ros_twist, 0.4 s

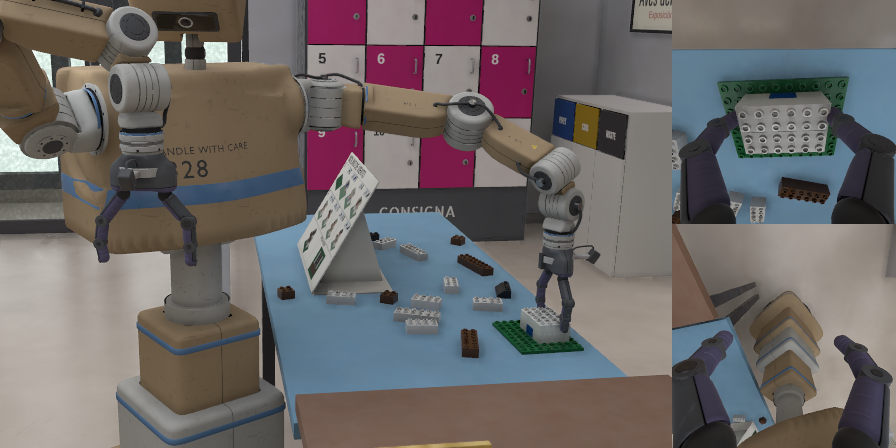R 310 -240 295, 0 0 -100, -69 -73 0, 110, tips 0 -63 146, 0 63 146. L 392 594 45, 0 0 -100, 89 -46 0, 88, tips 0 52 146, 0 -53 146. Base. Camera 1365 -723 629, -76 60 -24, 61 79 1

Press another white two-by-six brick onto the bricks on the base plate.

right_twist: {linear: {x: -0.001, y: 0.001, z: 0.001}, angular: {x: 0.00, y: 0.00, z: 0.00}}
right_gripper: {position: 0.110}
right_thumb: {thumb_x: 0.000, thumb_y: 0.000, thumb_z: 0.000}
right_index: {index_x: 0.000, index_y: 0.000, index_z: 0.000}
left_twist: {linear: {x: 0.001, y: 0.003, z: 0.012}, angular: {x: 0.00, y: 0.00, z: 0.00}}
left_gripper: {position: 0.075}
left_thumb: {thumb_x: 0.000, thumb_y: 0.085, thumb_z: 0.016}
left_index: {index_x: 0.000, index_y: -0.125, index_z: 0.038}
cmd_vel: {linear: {x: 0.000, y: 0.000}, angular: {z: 0.000}}
